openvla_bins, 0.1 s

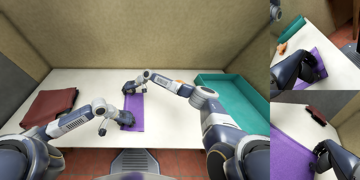R -50 32 719, -13 61 78, -99 -9 -9, 34, tips 15 23 124, 21 71 125, 4 71 125, -13 72 122, -27 74 109. L -55 220 571, -3 62 78, -100 -3 -1, 34, tips 15 -23 124, 21 -72 125, 4 -72 125, -13 -72 121, -27 -74 109. Base. Head 0 52. Camera 619, 0 -62 -79

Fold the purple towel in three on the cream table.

128 129 130 128 128 128 89 128 128 128 128 128 128 128 128 128 128 128 128 128 128 128 128 130 130 128 130 127 90 128 128 128 128 128 128 128 128 128 128 128 128 128 128 128 128 128 128 128 128
